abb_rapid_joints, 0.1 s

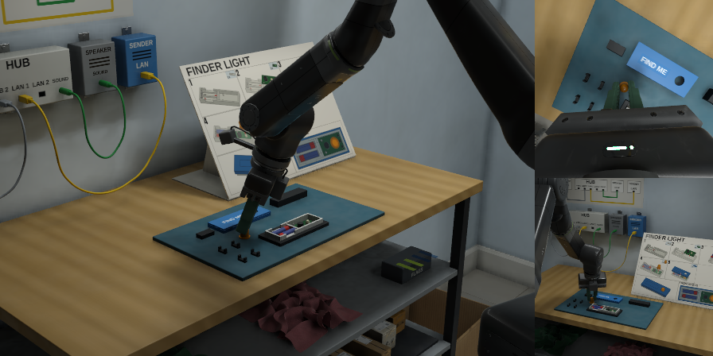R joints -28 54 76 14 32 -32, 629 262 34, 23 26 -94, 76 -65 0, 15. Torso joints 452. Camera -533 878 602, 82 -47 -34, -50 -87 0
MoveAbsJ [-27.9,53.9,76.0,13.8,31.9,-32.2], vmax, fine, tool0;
g_MoveTo 14.8;
Set_torso [451.9];

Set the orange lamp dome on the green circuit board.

MoveAbsJ [-27.9,53.4,76.0,13.5,32.4,-32.0], vmax, fine, tool0;
g_MoveTo 11.3;
